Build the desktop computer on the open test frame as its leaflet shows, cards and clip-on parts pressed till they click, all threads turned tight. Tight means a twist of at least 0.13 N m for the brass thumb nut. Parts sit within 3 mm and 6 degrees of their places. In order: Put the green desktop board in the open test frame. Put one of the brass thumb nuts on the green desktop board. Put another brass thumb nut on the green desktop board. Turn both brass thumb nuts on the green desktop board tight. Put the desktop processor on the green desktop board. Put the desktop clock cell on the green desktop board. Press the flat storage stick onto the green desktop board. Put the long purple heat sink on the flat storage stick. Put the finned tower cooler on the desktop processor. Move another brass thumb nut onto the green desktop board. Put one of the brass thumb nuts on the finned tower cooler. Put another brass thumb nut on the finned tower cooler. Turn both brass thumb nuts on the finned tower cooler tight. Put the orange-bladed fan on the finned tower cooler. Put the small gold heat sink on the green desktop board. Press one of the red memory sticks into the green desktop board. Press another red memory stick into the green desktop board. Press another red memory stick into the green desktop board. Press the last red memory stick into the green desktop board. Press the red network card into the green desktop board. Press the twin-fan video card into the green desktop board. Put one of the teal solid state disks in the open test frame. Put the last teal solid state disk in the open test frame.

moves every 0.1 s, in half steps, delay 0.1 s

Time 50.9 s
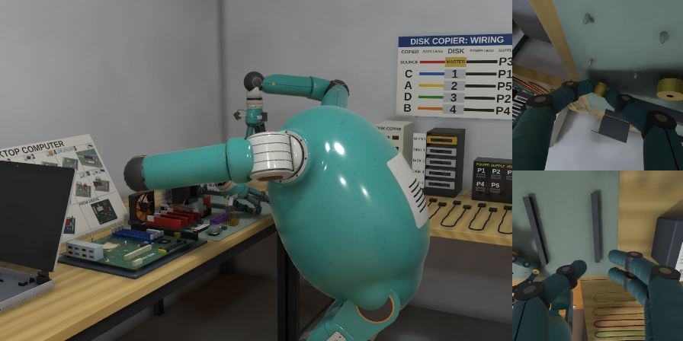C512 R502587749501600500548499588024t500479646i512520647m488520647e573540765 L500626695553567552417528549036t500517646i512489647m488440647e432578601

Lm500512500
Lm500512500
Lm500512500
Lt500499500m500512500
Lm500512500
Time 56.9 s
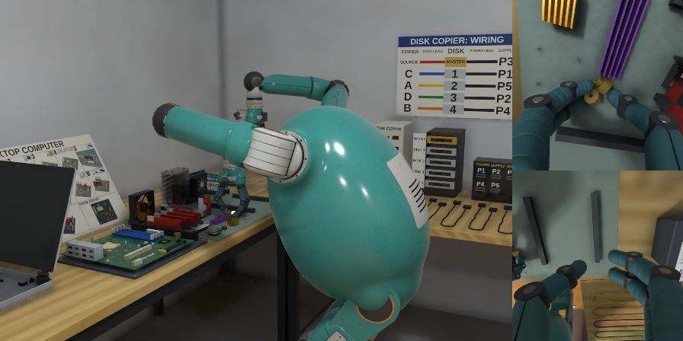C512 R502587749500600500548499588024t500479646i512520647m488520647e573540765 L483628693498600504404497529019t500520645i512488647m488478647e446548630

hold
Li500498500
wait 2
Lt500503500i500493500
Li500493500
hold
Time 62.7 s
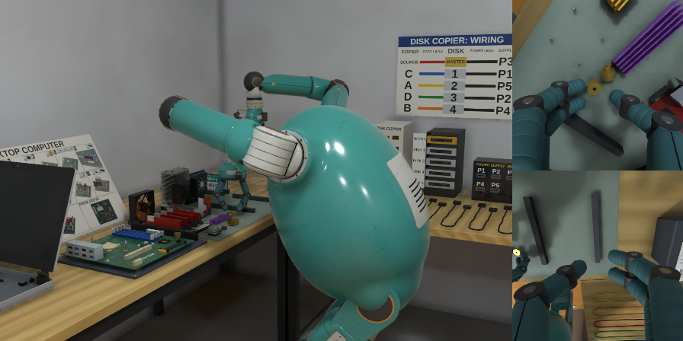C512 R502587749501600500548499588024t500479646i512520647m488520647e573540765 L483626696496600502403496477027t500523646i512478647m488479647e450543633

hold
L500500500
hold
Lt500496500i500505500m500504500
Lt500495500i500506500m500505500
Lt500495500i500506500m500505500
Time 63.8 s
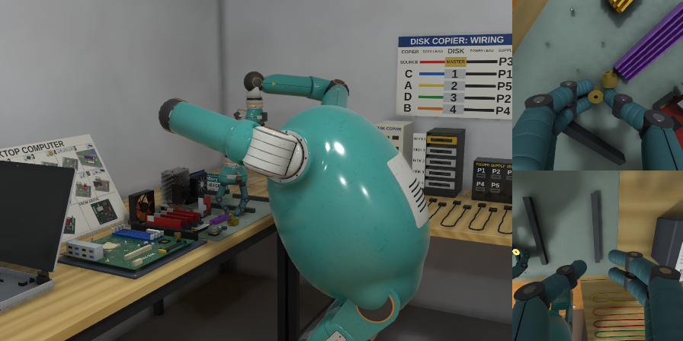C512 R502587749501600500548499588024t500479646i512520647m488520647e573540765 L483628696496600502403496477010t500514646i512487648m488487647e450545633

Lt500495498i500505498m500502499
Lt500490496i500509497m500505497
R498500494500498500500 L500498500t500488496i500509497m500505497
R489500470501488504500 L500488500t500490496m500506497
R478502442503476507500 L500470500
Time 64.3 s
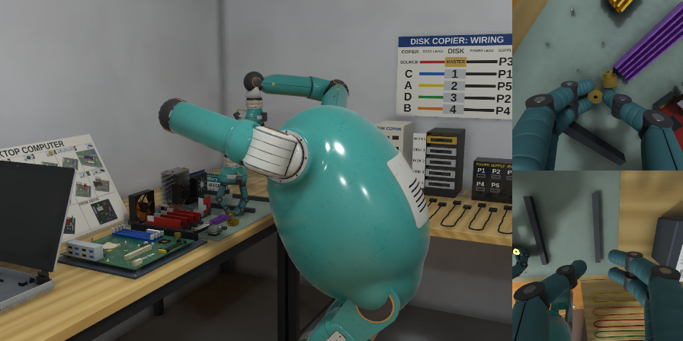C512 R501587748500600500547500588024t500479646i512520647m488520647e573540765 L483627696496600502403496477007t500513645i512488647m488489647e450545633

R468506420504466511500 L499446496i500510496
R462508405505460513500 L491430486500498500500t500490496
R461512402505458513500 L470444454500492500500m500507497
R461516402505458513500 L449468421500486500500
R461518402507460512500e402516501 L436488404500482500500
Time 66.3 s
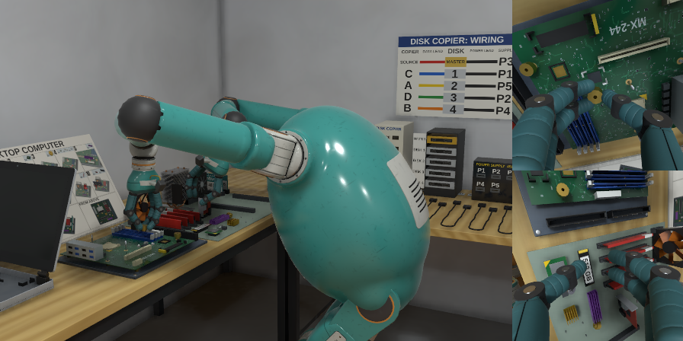C512 R460605645453588511426454550024t500479646i512520647m488520647e481550716 L428614609496600501428497430007t500512645i512488647m488489646e445537540

R463528407522464509500 L437510402498484501500
R465532413520468507500 L441514407498484501500
R473540435515476507500 L454524428498486501500
R486544463508486505500 L469534452500492500500
R495528487503494501500 L485526476500496500500
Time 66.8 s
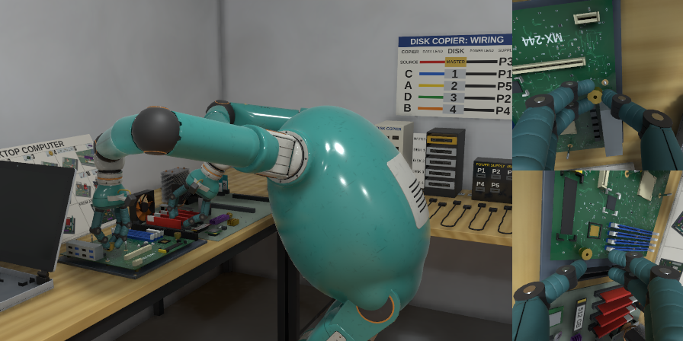C512 R451614624444582513420442519024t500479646i512520647m488520647e476551690 L413618586496600499439497421007t500512645i512488647m488489646e455541526

R499510496
L501500502499500503500
hold
hold
hold
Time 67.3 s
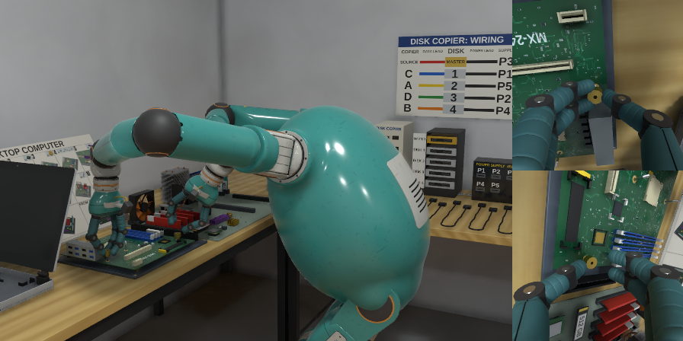C512 R451616622444582513420442517024t500479646i512520647m488520647e476553688 L412621584495600499439496420007t500512645i512488647m488489646e456542525

L498500501500500496500
L499502503499500492500
hold
L500504500
L500506500
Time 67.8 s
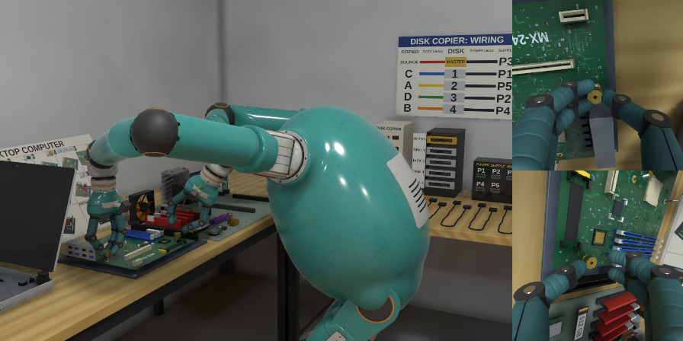C512 R450616623444582512420442517024t500479646i512520647m488520647e476553688 L412621584499600499439498421007t500512645i512488647m488489646e454542526

L500508500
L500508500
L500506500
L500508500
L500510500
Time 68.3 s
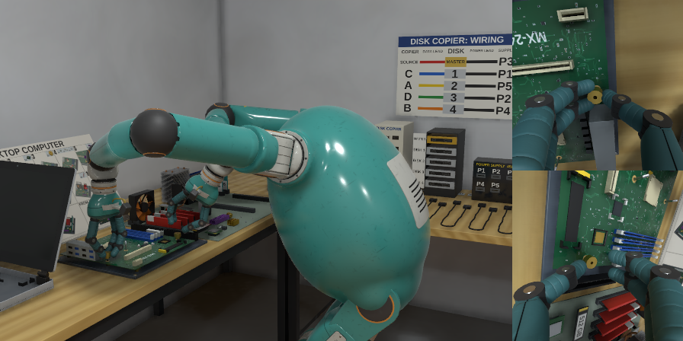C512 R451616623444582512420442517024t500479646i512520647m488520647e476553688 L412622584498600499439498420006t500512645i512488647m488489646e454543526

L500498500
hold
hold
hold
hold
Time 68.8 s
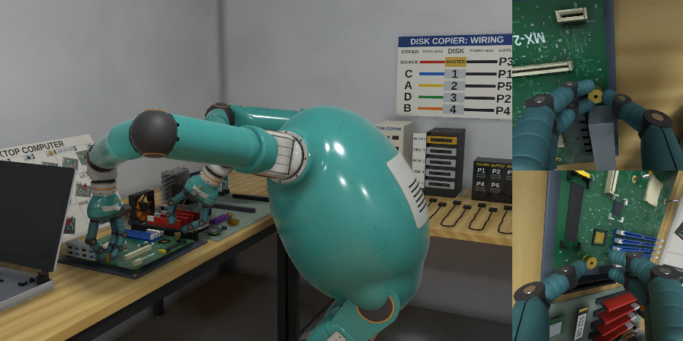C512 R450616623444582513420442517024t500479646i512520647m488520647e476553688 L412623584499600499439498420007t500513645i512488647m488490646e454543526

hold
L500494500
L500490500
hold
hold
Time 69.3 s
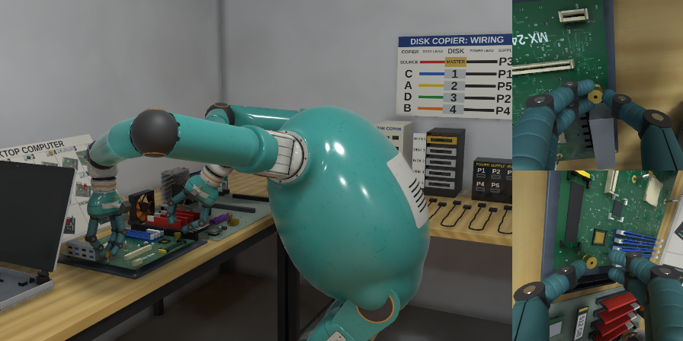C512 R451616623444582513420442517024t500479646i512520647m488520647e476553688 L412621584498600499439498421007t500513645i512488647m488490646e454542526

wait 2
L497502499501498502500
hold
L499504498
L500506500
L500506500
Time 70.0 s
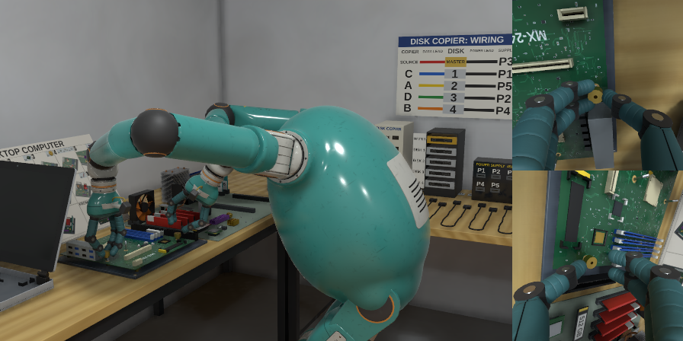C512 R451616623444582513420442517024t500479646i512520647m488520647e476553688 L411622584498600499440498420007t500513645i512488647m488490646e454543526

L500506500
L500508500
L500500500
hold
hold
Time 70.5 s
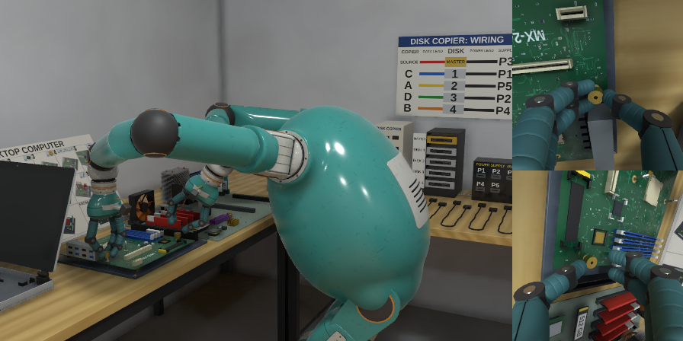C512 R451616623444582512420442517024t500479646i512520647m488520647e476553688 L411622584498600499440498420006t500513645i512489647m488490646e454543526

hold
hold
hold
L500496500
L502492499
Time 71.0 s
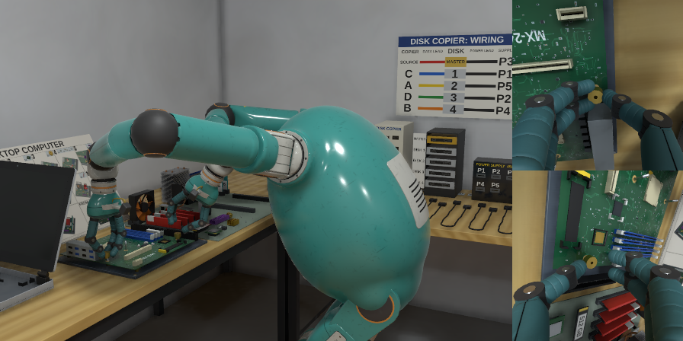C512 R451616623444582512420442517024t500479646i512520647m488520647e476553688 L411622584498600499440498420006t500513645i512489647m488490646e454543526

L500492500
hold
hold
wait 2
L502502499
L502504499
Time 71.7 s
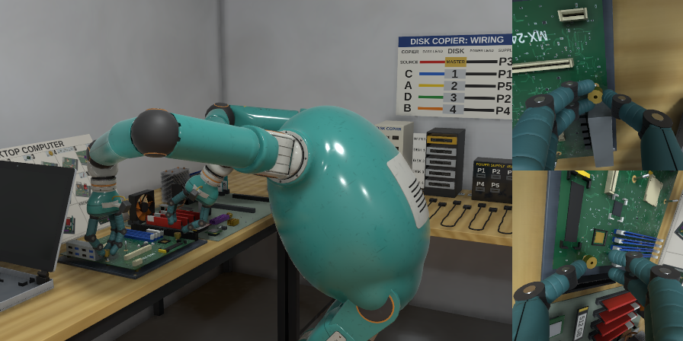C512 R451616623444582513420442517024t500479646i512520647m488520647e476553688 L411621584498600499440498420006t500513645i512489647m488490646e455543526

L502504499
L500504500
L500506500
L500508500
L500508500
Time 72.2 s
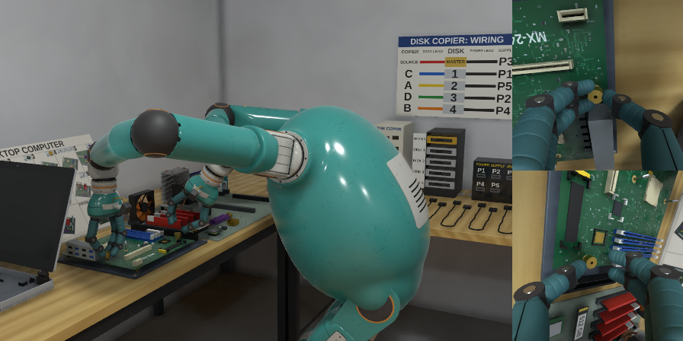C512 R451616623444582513420442517024t500479646i512520647m488520647e476553688 L412622584498600499440498420006t500513645i512489647m488490646e455543526

L500508500
L498506501
L500506500
L500500500
hold
hold
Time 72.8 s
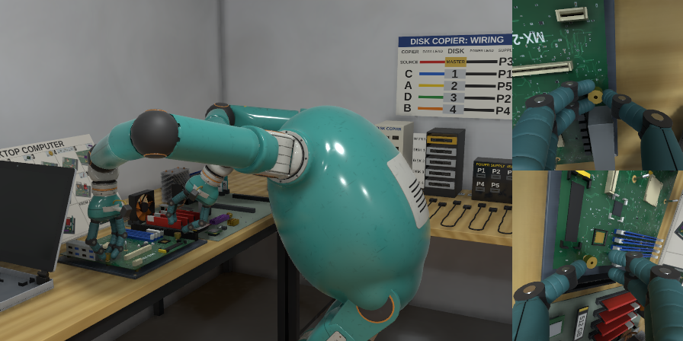C512 R451616623444582513420442517024t500479646i512520647m488520647e476553688 L412623584498600499440498420006t500513645i512489647m488490646e454543526

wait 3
R500510500 Lt500489496i500509497m500505498
R498518501 Lt500496498i500504499m500502499
R498522501 L500500500t500501500i500499500m500499500
R499520503 L500496500t500502500i500498500m500498500
L500486500t500503500i500497500m500497500
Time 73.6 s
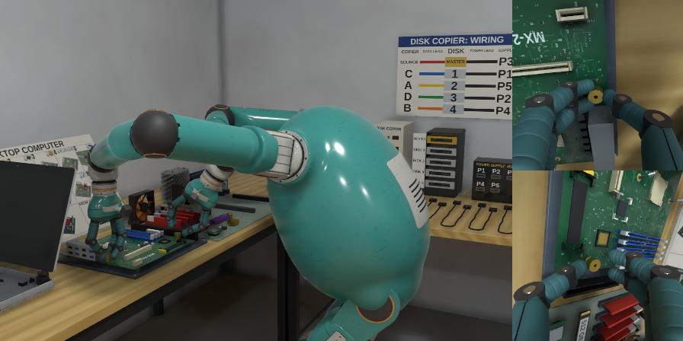C512 R450619623444582513420442517024t500479646i512520647m488520647e475554687 L412623584498600499440498420009t500514646i512487647m488489646e454543526

L500472500502498499500t500504500i500496500m500496500
L499466496513486501500t500510500i500489499m500489500
L497470493525470503500t500512500i500487499m500486500
L496482491537458501500
L496494491544452498500
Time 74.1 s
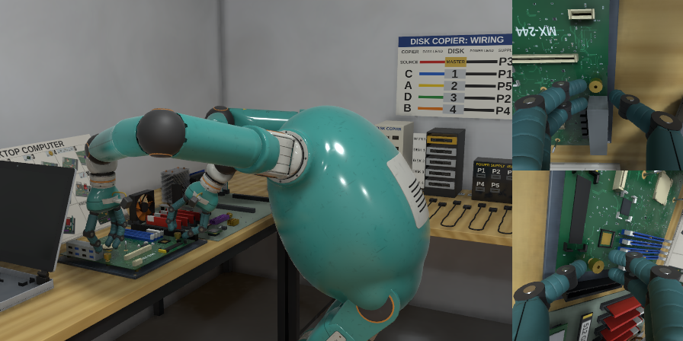C512 R450620623444582513420442517024t500479646i512520647m488520647e475555688 L411617583496600508449505414029t500524646i512477647m488478646e459542522

L496504491545450496500
L499512492548450491500
L500514496548452486500
L500514496547456484500
L500514496543462484500
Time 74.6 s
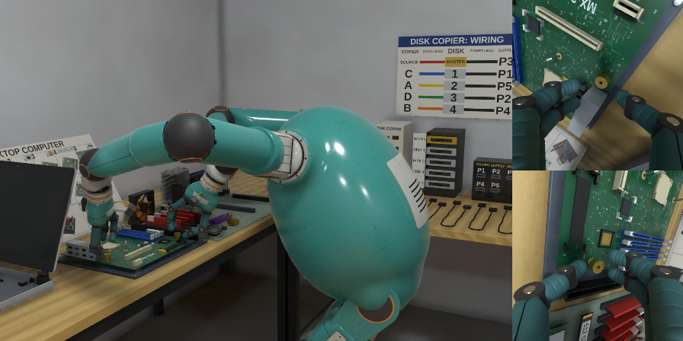C512 R450620623444582512420442517024t500479646i512520647m488520647e475555688 L410617582490589545493545411040t500529646i512472646m488472646e473543512

L499510496535470485500
L499506498520484490500
L500502500
hold
L500500500500500500500
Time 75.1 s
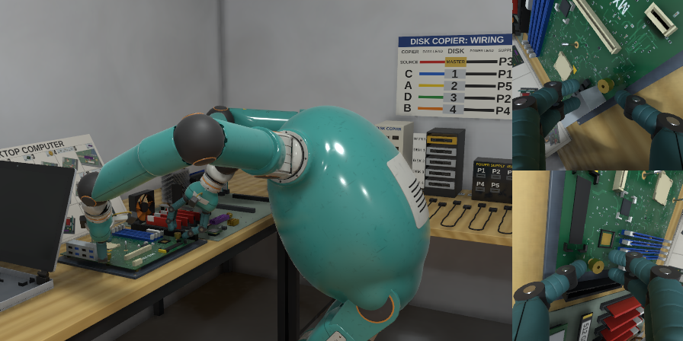C512 R450620623444582513420442517024t500479646i512520647m488520647e475555688 L410619582486576563517565426040t500529646i512472646m488472646e477544510

R500500504 L503500503
R501500530 L524498512e519506488
R498500552500502500500 L541498523501498502500e525504488
R487500535 L523498528
R478502504 L496502518
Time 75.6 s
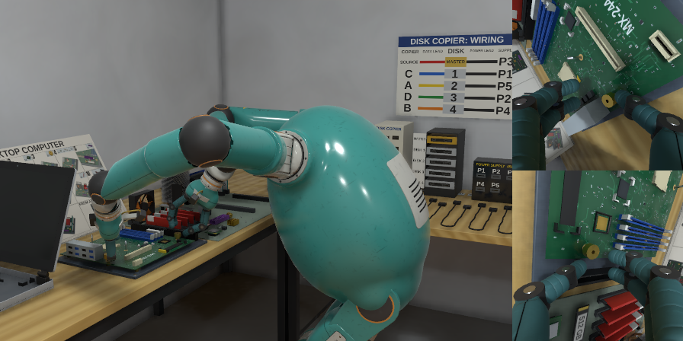C512 R450620630444582513420442518024t500479646i512520647m488520647e475555693 L415619585485576564518565426040t500529646i512472646m488472646e480544509

R482502481 L477500507
R491502471 L474500493
R490498467 L466498496
R483500466 L464500501
R500500478t500506499 L479500489t500495499
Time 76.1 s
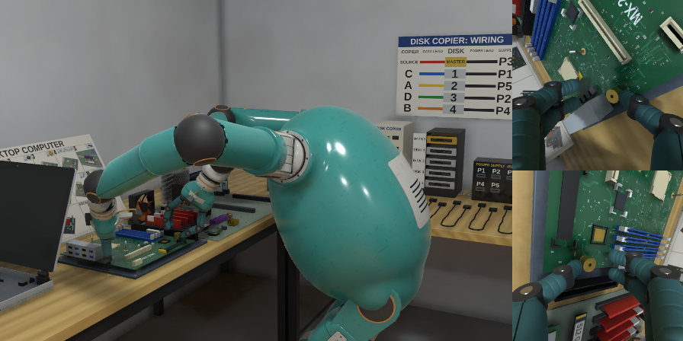C512 R447620624444582513420443517029t500474647i512520647m488520647e475555690 L411619585485576563518565426045t500534646i512472646m488472646e476544510

R526500496 L502500478t500494499
R528500530501500502500t500505499 L535500491
R510500554t500501500 L550500513t500499500
R487500539t500499500 L524500525t500501500
R474500505 L491500522
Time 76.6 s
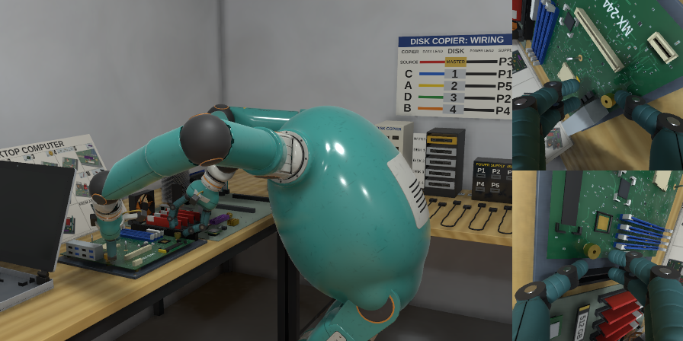C512 R450620630443581513421442518023t500480646i512520647m488520647e475555693 L416619585485576564518565426039t500528645i512472646m488472646e480544509

R481502479 L477502507
R493500471 L474500493
R492500467 L466498496
R484500468 L464500501
R500500478t500505499 L479502489t500495500
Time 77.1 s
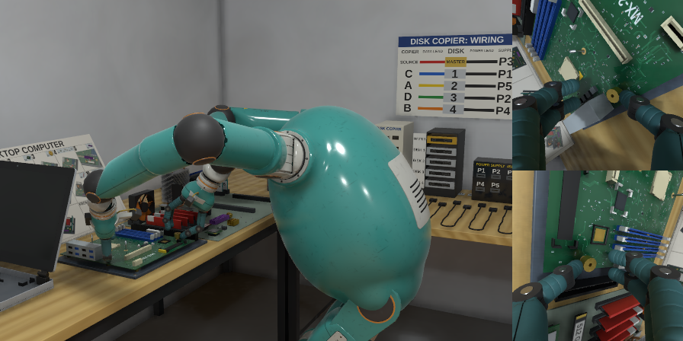C512 R448620624444582513420443517028t500475646i512520647m488520647e475555690 L411619585485576563518565426045t500534646i512472646m488472646e476544511

R525500497t500506499 L504500477t500493500
R526500529t500505499 L534500489t500496500
R510498554t500501500 L551500515t500499500
R487500539t500499500 L525500527t500501500
R474502505 L493500522
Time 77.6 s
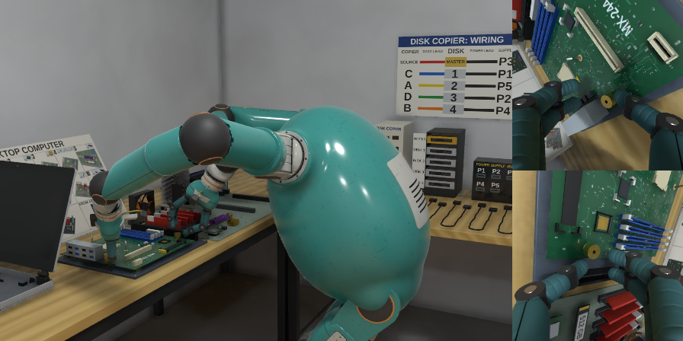C512 R449620630443581513421442518023t500480645i512520647m488520647e476554694 L416619586485576563518565426039t500528646i512472646m488472646e479543509

R481502479 L476500505
R493500471 L474500493
R492498467 L466498496
R483500466 L461500500
R500500478t500505499 L477502490
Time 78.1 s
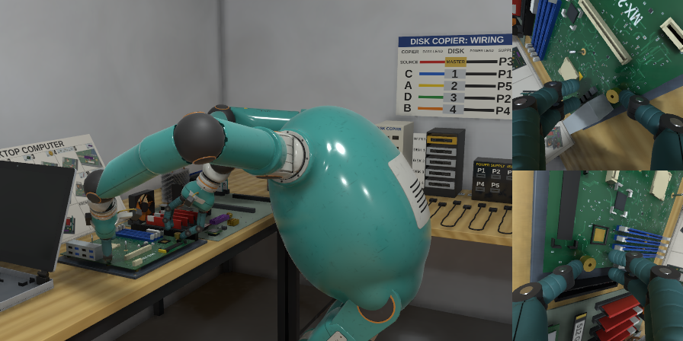C512 R447620624444582513420442517029t500474646i512520647m488520647e475555690 L411619585485576563518565426044t500534646i512472646m488472646e476543511

R526500496t500506499 L505502479t500494499e519508488
R528500530t500505499 L535500491e532504484
R510500554t500501500 L549498516t500499500
R485500540 L526500524t500501500
R474500505t500499500 L493500520
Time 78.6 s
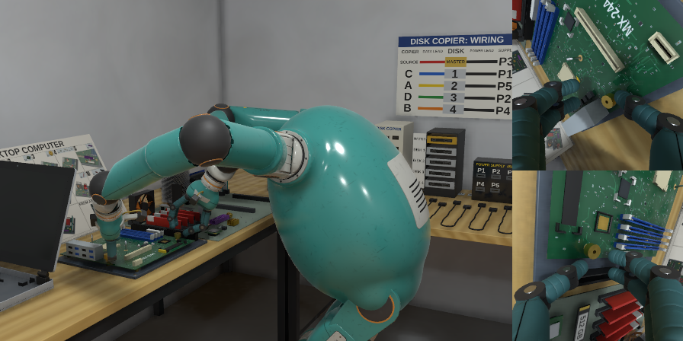C512 R449620630443581513421442518023t500480645i512520647m488520647e476554694 L416619586485576563518565426039t500528645i512472646m488472646e480544509

R481500479 L476500505
R493500471 L474500493
R491500465 L466498496
R485500465 L464500501
R500500478t500505499 L479502489t500495500
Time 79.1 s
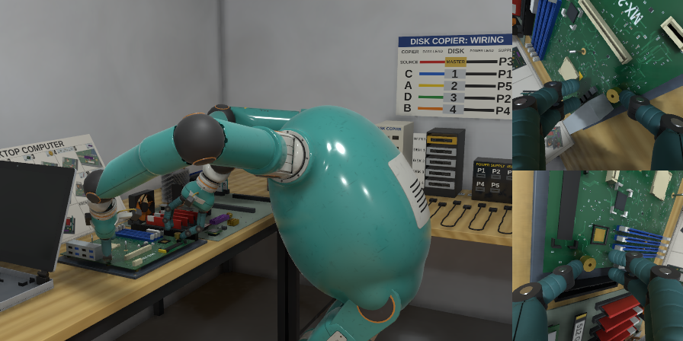C512 R447620623444582513420442517028t500475646i512520647m488520647e475554688 L410619585485576563518565426045t500534646i512472646m488472646e475544511

R527500492t500506499 L500500477t500493500
R529500498t500505499 L509498478t500496500
Rt500501500 Lt500499500
Rt500499500 Lt500501500
hold
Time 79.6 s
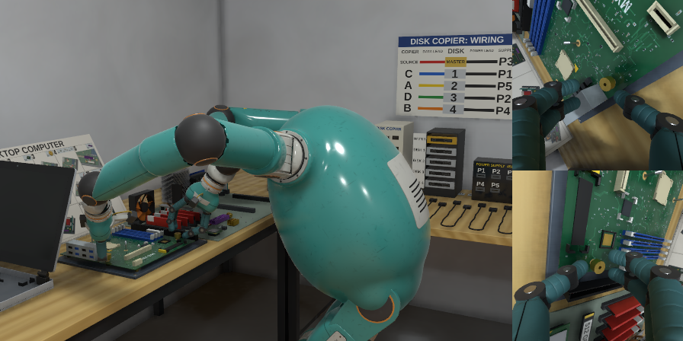C512 R451621622443581513421442518023t500480645i512520647m488520647e475554686 L410619582485576563518565426039t500528646i512472646m488472646e477544510

R500500504 L505502502t500501500
R501500532 L528504511
R497500555e501502553 L544504520498500501500
R484500538 L526502522
R476500505 L494500519
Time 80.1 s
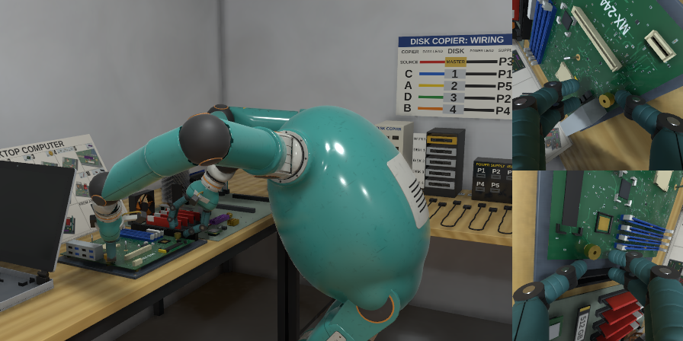C512 R450621630444582513420442518024t500479645i512520647m488520647e475554692 L416620585485576563518565426040t500529646i512472646m488472646e480544509

R482500481 L476502505
R493500471 L474502493
R490498467500500500500 L468498495
R484500468 L468500499
R503500480t500505500 L481502488
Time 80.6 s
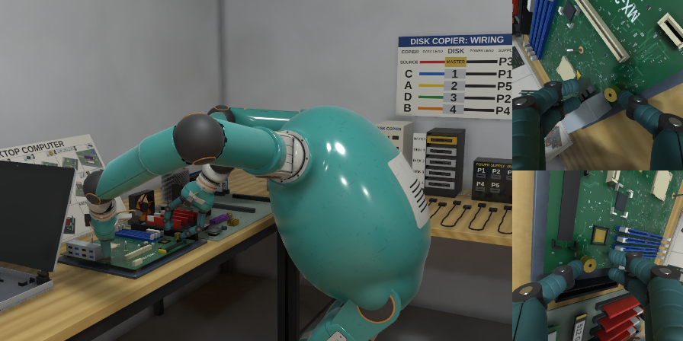C512 R447621624444582514420443517028t500475646i512520647m488520647e475555689 L410619585485577563518564426042t500532646i512472646m488472646e476544511

R526500496t500506499 L504502477t500497499
R528500528 L534500489
R509498552t500501500 L550500513
R485500540t500499500 L524500525t500501500
R474502505 L493500522
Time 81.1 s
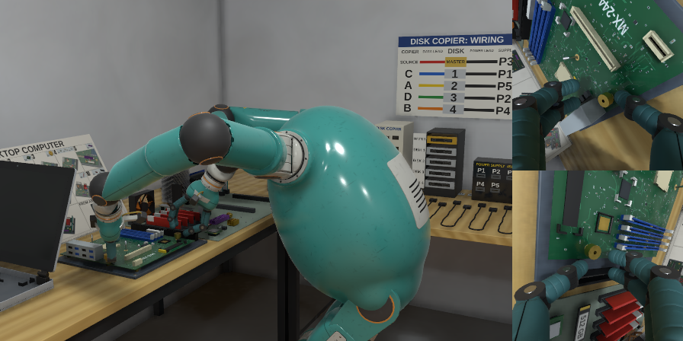C512 R450620630444582514420442518023t500480645i512520647m488520647e475554694 L415620585484576563517565426039t500528645i512472646m488472646e480543509

R481502479 L477500507
R493500471 L476500492
R492498467 L468498495
R484500468 L468502499t500498500
R503500480t500505499 L482502487
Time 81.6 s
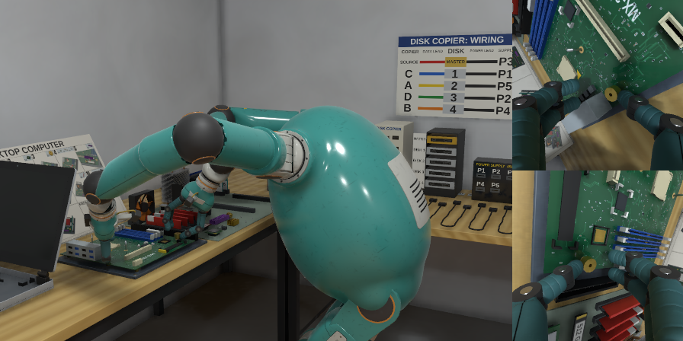C512 R447621624444582514420443517028t500475646i512520647m488520647e475555689 L410619585485576563518564426043t500532645i512472646m488472646e476543511

R526500496t500506499 L505502474t500497500
R528500528 L534500489e532504484
R508500555t500501500 L551498515
R485500540t500499500 L525498527
R476500505 L493502520t500501500
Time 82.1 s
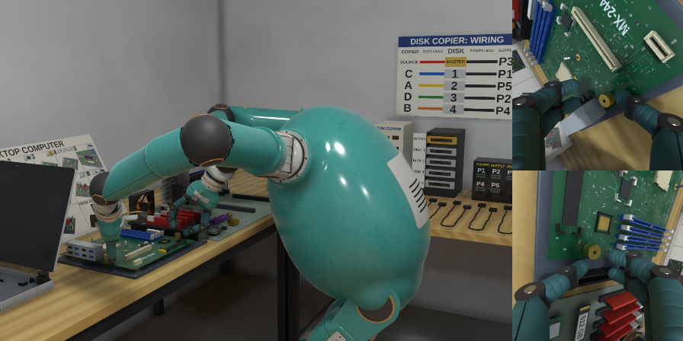C512 R450621630444582514420442518023t500480645i512520647m488520647e475554692 L416620584484576563517565426039t500528645i512472646m488472646e480544509

R481500479 L476502505
R493500471 L474500493
R492500467 L469498497
R483500466 L468500501
R500500478 L482502487t500497500
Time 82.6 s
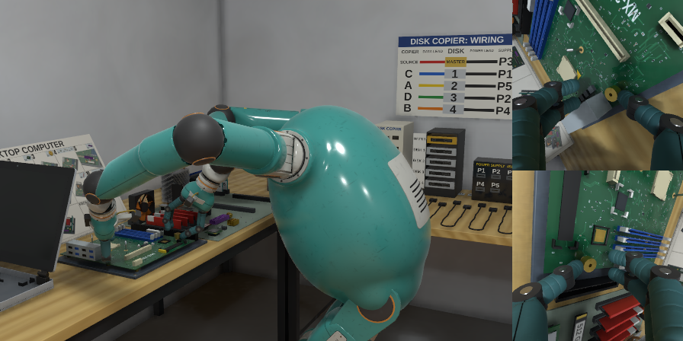C512 R447621624444582514420443517028t500475646i512520647m488520647e475555689 L410619585485577563518564426043t500532645i512472646m488472646e476544511

R526500496t500505500 L503502475t500496500
R528500530t500504500 L534500489
R510500554t500501500 L550500513t500500501
R487500539 L526500524t500501500
R474500505t500499500 L493500522t500501500
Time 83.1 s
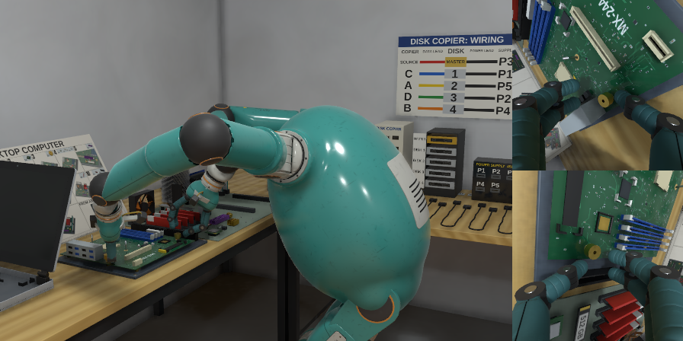C512 R450621630444582514420442518023t500480646i512520647m488520647e475554692 L416620584484576563518565426039t500529646i512472646m488472646e480543509

R480500480 L477500507
R493500471 L474500493
R492498467 L468498495
R485500465 L468500499
R502502478t500505499 L482502487t500497500
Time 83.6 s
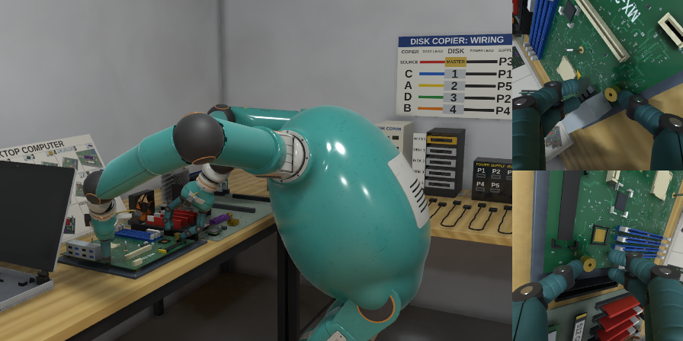C512 R447620624444582514420443517029t500474646i512520647m488520647e475554689 L410619585485576563518564426042t500532646i512472646m488472646e476543511

R527502492t500506499e499510492 L501502474t500497500
R529500498t500504499e499508498 L508500476
Rt500501500
Rt500499500
Lt500501500
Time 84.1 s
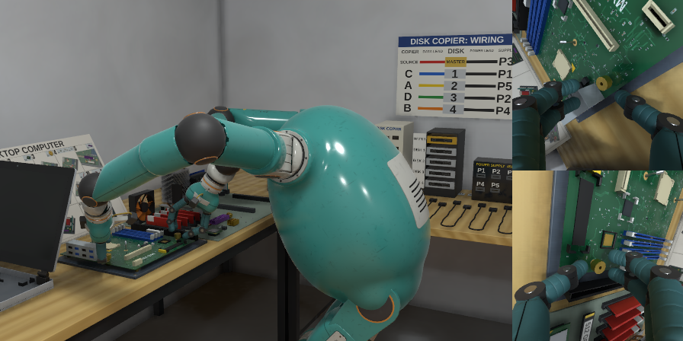C512 R451621622444582514420442518023t500480645i512520647m488520647e475555686 L410620581484576563517565426039t500529645i512472646m488472646e477543510

R500500504 L505500502
R499498532 L526498514
R496498557 L544498526502500499500
R485500540 L524500529
R476502505 L493500522
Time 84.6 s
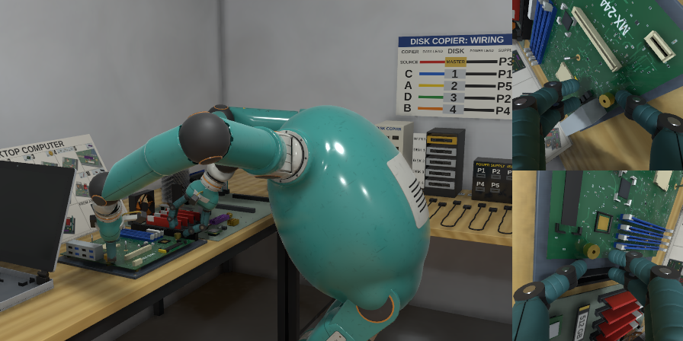C512 R450620630444582514420442518024t500479646i512520647m488520647e475555692 L416619585485576563518565426040t500529646i512472646m488472646e480543509

R481502479 L476500505
R493500471 L474500493
R492498467498498501500 L468498495t500499500
R484500468 L466500500
R501500480t500505499 L481502488t500496499
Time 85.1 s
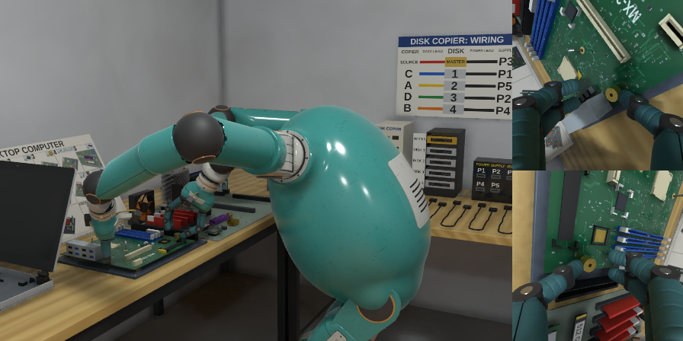C512 R448621624444582513420443517028t500475646i512520647m488520647e475555689 L410619585485576563518565426043t500532646i512472646m488472646e476543511

R526500496 L504502477t500495499e516506492
R528498528t500505499 L534500489500500500500t500498500e532506484
R509498552t500501500 L549498516
R487500539t500499500 L526500524
R474502505 L493502520t500501500
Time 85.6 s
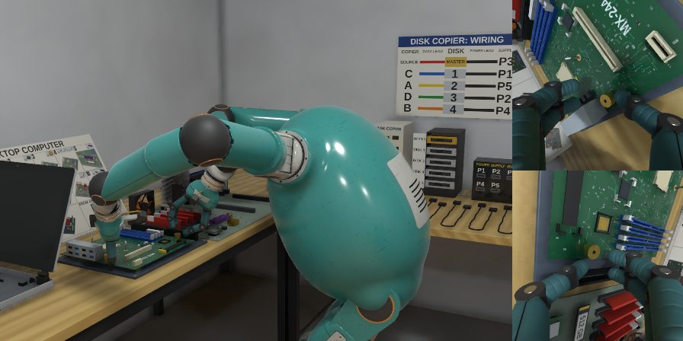C512 R450620630444582513420442517023t500480645i512520647m488520647e476554694 L415619585485576563518565426039t500528645i512472646m488472646e480544509

R481502479 L476502505
R493500471 L474500495
R490498467 L469498497
R484500468 L468500499t500498500
R503502480t500505499 L480502486t500496500
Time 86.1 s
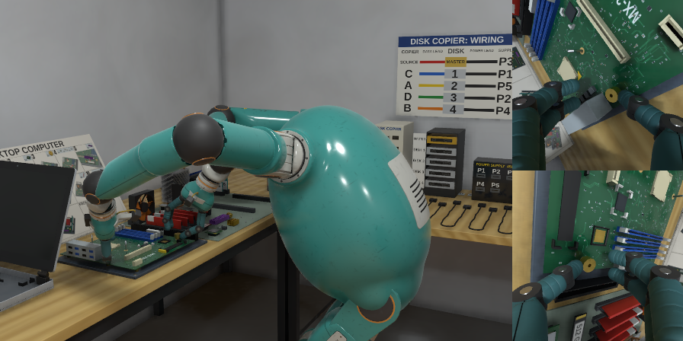C512 R447620624444582513420443517029t500474646i512520647m488520647e475555689 L411619585485576563518565426043t500532645i512472646m488472646e476544511

R526500496t500506499 L503502475
R528498530 L534500489
R510498554t500501500 L551498515
R487502539t500499500 L525500527t500501500
R474502505 L491500522
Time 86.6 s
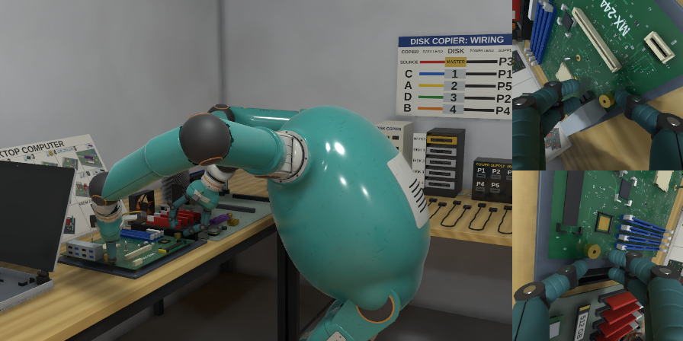C512 R450620630444582513420442517023t500480645i512520647m488520647e475554692 L416619585485576563518565426039t500528645i512472646m488472646e480543509

R481502479 L476502505
R493500471 L476500492
R492498467 L468498495t500499500
R484500468t500503500 L466500500
R501500480 L481502488t500496500
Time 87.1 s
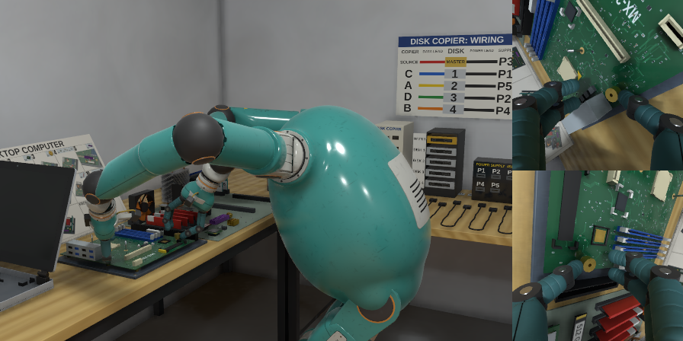C512 R447621624444582513420443517028t500475646i512520647m488520647e475555689 L410619585485576563518565426043t500532646i512472646m488472646e476544511

R526500496t500506499 L503502475t500496500
R528500528 L534500489
R510498554t500501500 L551498515t500500499
R487500539t500499500 L525500527t500501500
R474502505 L493500522
